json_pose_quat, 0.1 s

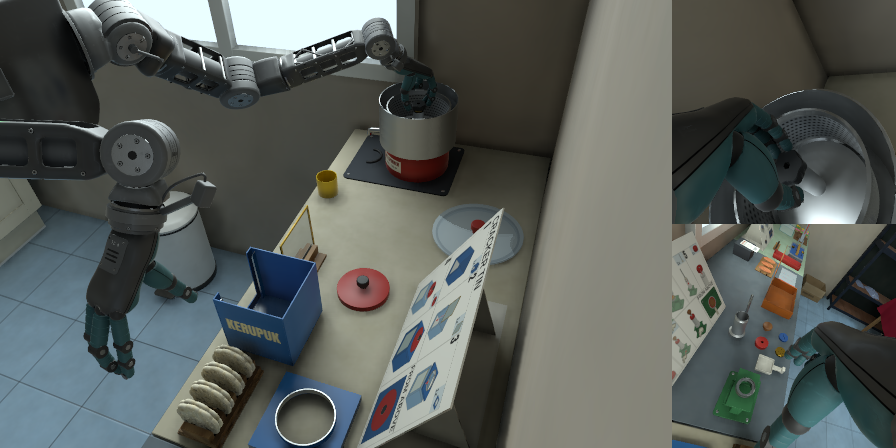R 629 29 395, 5 11 -99, 35 -93 -8, 96, tips 15 -12 123, 21 106 124, 4 106 125, -13 107 122. L 206 879 200, 1 0 -100, -17 -98 0, 43, tips 15 -18 124, 24 -76 126, 6 -75 125, -10 -40 64. Camera 1111 -12 920, -62 41 -67, 60 79 -7
{"right": {"position": [0.629, 0.029, 0.395], "rotation": [0.049, -0.983, -0.175, -0.036], "gripper": 0.096, "thumb": [0.015, -0.012, 0.123], "index": [0.021, 0.106, 0.124], "middle": [0.004, 0.106, 0.125], "ring": [-0.013, 0.107, 0.122]}, "left": {"position": [0.206, 0.879, 0.200], "rotation": [0.001, 0.996, -0.088, 0.004], "gripper": 0.043, "thumb": [0.015, -0.018, 0.124], "index": [0.024, -0.076, 0.126], "middle": [0.006, -0.075, 0.125], "ring": [-0.010, -0.040, 0.064]}}

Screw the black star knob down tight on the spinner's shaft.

{"left": {"position": [0.207, 0.879, 0.200], "rotation": [0.000, 0.992, 0.125, 0.004], "gripper": 0.044, "ring": [-0.010, -0.040, 0.066]}}
